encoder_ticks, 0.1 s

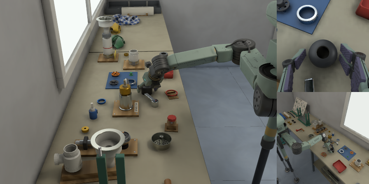R joints 104 95 -97 106 -125 76 84, 569 -526 28, 16 -59 -79, -97 -26 0, 78. Torso joints 585. Base. Camera 753 729 738, -10 -86 -50, -99 12 -2
3232,3124,950,3257,624,2912,3002,78,585,0,0,2048

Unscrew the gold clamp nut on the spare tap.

3233,3125,950,3257,624,2912,3002,78,585,0,0,2048
